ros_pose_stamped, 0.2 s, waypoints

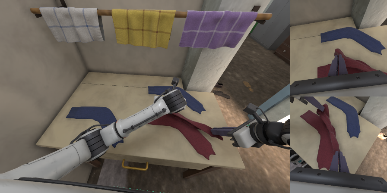R 391 -295 853, 40 24 -88, 52 -85 0, 4. L 524 -65 853, 57 -1 -82, -1 -100 0, 4. Base. Head 6 49. Camera 148 8 1338, 66 7 -75, 10 -100 0
right_pose: {position: {x: 0.3914, y: -0.2947, z: 0.8525}, orientation: {x: -0.935, y: -0.263, z: -0.231, w: 0.066}}
right_gripper: {position: 0.0040}
left_pose: {position: {x: 0.5239, y: -0.0653, z: 0.8529}, orientation: {x: 0.954, y: -0.004, z: 0.300, w: 0.002}}
left_gripper: {position: 0.0043}
base: {forward: 0.0000, left: 0.0000, turn_left: 0.000}
head: {pan: 0.099, tilt: 0.850}

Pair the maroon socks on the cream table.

right_pose: {position: {x: 0.3814, y: -0.2886, z: 0.8390}, orientation: {x: -0.934, y: -0.263, z: -0.231, w: 0.066}}
right_gripper: {position: 0.0039}
left_pose: {position: {x: 0.5140, y: -0.0590, z: 0.8391}, orientation: {x: 0.954, y: -0.004, z: 0.300, w: 0.003}}
left_gripper: {position: 0.0042}
